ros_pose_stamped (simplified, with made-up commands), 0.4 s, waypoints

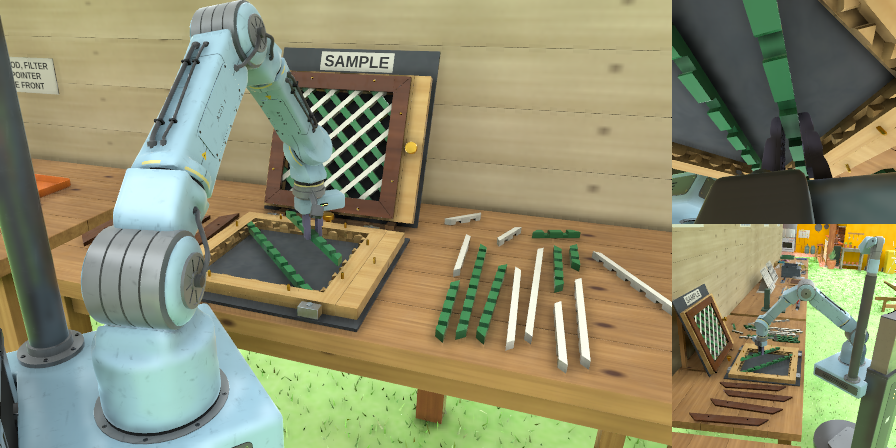R 464 381 61, 1 1 -100, 100 -7 1, 15. Base. Camera -24 -606 524, 45 81 -37, 87 -49 0
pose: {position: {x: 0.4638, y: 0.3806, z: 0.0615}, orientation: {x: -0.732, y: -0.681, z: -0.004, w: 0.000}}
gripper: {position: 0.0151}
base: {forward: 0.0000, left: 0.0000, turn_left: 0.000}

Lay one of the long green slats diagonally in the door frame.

pose: {position: {x: 0.4636, y: 0.3815, z: 0.0581}, orientation: {x: -0.732, y: -0.681, z: -0.004, w: 0.000}}
gripper: {position: 0.0002}
base: {forward: -0.0001, left: 0.0001, turn_left: 0.000}
